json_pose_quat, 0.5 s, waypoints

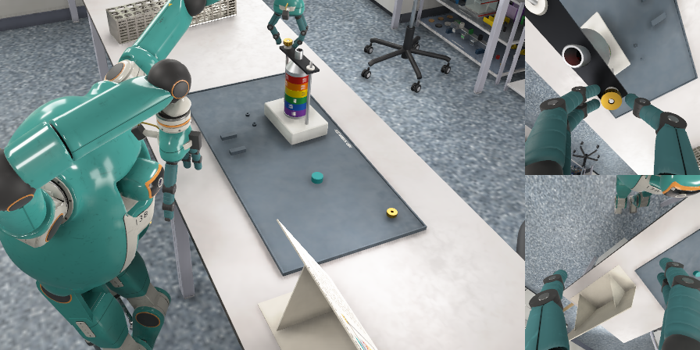R 320 -191 366, 0 0 -100, 1 100 0, 126, tips 0 -75 146, 12 74 147, -12 74 147. L 395 606 277, 0 0 -100, -100 2 0, 35, tips 0 27 145, 12 -25 146, -12 -25 147. Base. Camera 630 -973 1108, -14 74 -65, 98 20 1
{"right": {"position": [0.320, -0.191, 0.366], "rotation": [0.002, 0.003, 1.000, 0.000], "gripper": 0.126, "thumb": [0.000, -0.075, 0.146], "index": [0.012, 0.074, 0.147], "middle": [-0.012, 0.074, 0.147]}, "left": {"position": [0.395, 0.606, 0.277], "rotation": [0.003, -0.700, 0.714, 0.000], "gripper": 0.035, "thumb": [0.000, 0.027, 0.145], "index": [0.012, -0.025, 0.146], "middle": [-0.012, -0.025, 0.147]}, "base": [0.000, 0.000, 0.000]}

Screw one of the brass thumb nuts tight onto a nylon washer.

{"right": {"position": [0.319, -0.191, 0.367]}, "left": {"position": [0.395, 0.605, 0.277], "rotation": [0.002, -0.690, 0.723, 0.002], "gripper": 0.014, "thumb": [0.000, 0.016, 0.145], "index": [0.012, -0.013, 0.146], "middle": [-0.012, -0.013, 0.147]}}
